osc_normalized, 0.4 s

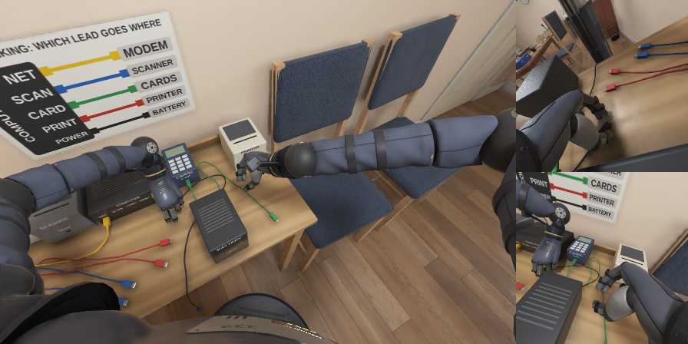R 451 99 162, -22 35 -91, 84 54 0, 20, tips 15 29 124, 24 64 125, 7 65 126, -10 40 66, -21 39 60. L 387 350 17, -10 10 -99, 70 71 0, 28, tips 15 -25 124, 24 -68 125, 7 -68 125, -10 -40 66, -21 -39 59. Base. Head 9 54. Camera 122 11 684, 58 9 -81, 15 -99 0

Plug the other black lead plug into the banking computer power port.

[0.000, 0.000, 0.000, 0.000, 0.000, 0.000, 0.57, 0.000, 0.000, 0.000, 0.000, 0.000, 0.000, 0.000, 0.000, 0.000, 0.000, 0.000, 0.000, 0.000, 0.000, 0.000, 0.028, 0.008, -0.002, 0.000, 0.001, 0.280, 0.57, 0.000, -0.045, -0.007, -0.003, 0.012, -0.001, 0.000, 0.009, -0.003, 0.000, 0.000, 0.000, 0.000, 0.000, 0.000, 0.000, 0.000, 0.000, 0.000, 0.000]
